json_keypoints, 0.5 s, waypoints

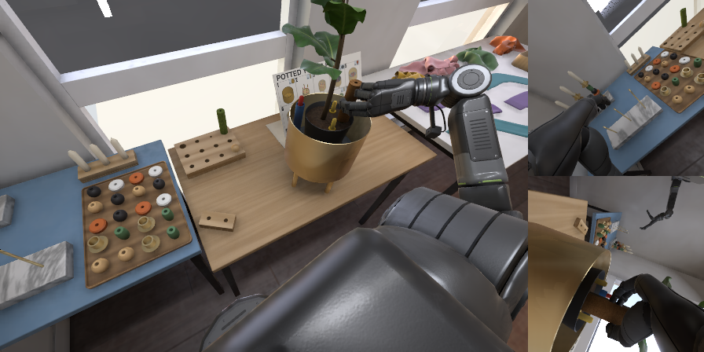R 333 -528 340, 92 1 -38, -1 100 0, 30, tips 11 23 124, 24 68 126, 7 68 126, -10 43 55, -22 42 51. L 371 402 340, 0 0 -100, -97 26 0, 96, tips 15 31 112, 21 -124 112, 4 -125 113, -13 -125 110, -29 -121 89. Base. Head -36 52. Camera 61 -45 679, 48 -36 -80, -59 -81 1
{"right": {"points": [222.4, -528.6, 386.0, 333.6, -552.6, 340.3, 333.2, -502.5, 340.4], "thumb": [11.1, 23.0, 124.1], "index": [23.8, 68.4, 125.5], "middle": [6.7, 67.8, 125.8], "ring": [-10.1, 43.3, 55.4], "little": [-21.9, 41.6, 50.6]}, "left": {"points": [370.8, 402.6, 459.6, 314.5, 417.2, 339.7, 426.6, 387.5, 339.5], "thumb": [14.5, 30.8, 112.4], "index": [21.3, -124.0, 112.0], "middle": [4.4, -124.6, 113.3], "ring": [-12.7, -125.1, 109.9], "little": [-29.3, -120.6, 88.7]}, "base": [0.0, 0.0, 0.000], "head": [-0.629, 0.904]}

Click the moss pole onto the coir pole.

{"right": {"points": [189.4, -519.9, 397.4, 300.5, -555.4, 351.4, 300.2, -482.7, 352.0], "thumb": [14.1, 12.3, 124.1], "index": [23.8, 80.5, 125.5], "middle": [6.7, 80.6, 124.9], "ring": [-10.0, 41.0, 63.0], "little": [-21.5, 39.5, 57.1]}, "left": {"points": [370.9, 402.6, 459.5, 314.4, 417.0, 339.6, 426.5, 387.3, 339.3], "thumb": [14.5, 30.9, 112.4], "index": [21.2, -124.3, 111.2], "little": [-29.2, -121.0, 88.4]}, "base": [0.0, -0.1, 0.000], "head": [-0.627, 0.903]}
